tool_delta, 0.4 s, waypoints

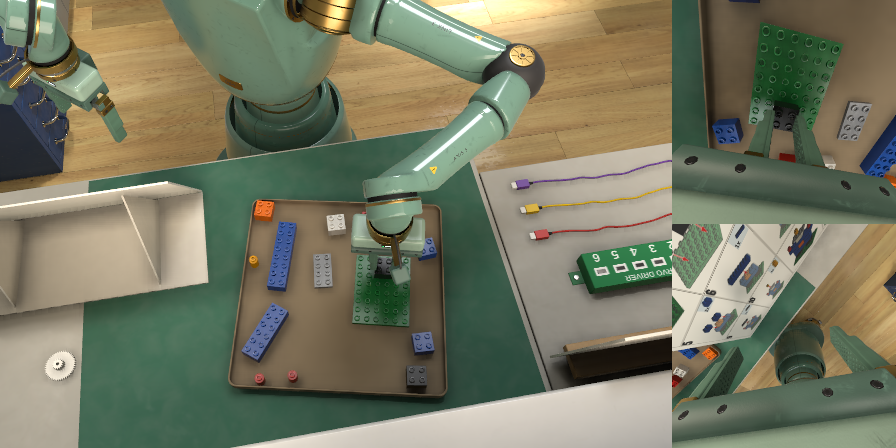R -415 760 619, 0 100 0, -86 0 52, 110. L 59 930 436, -1 100 -1, -100 -1 9, 24. Base. Camera 978, -2 88 48, 100 2 0

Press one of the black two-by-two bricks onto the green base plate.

R500500501500500500500 L500500505500500501476 B500500500
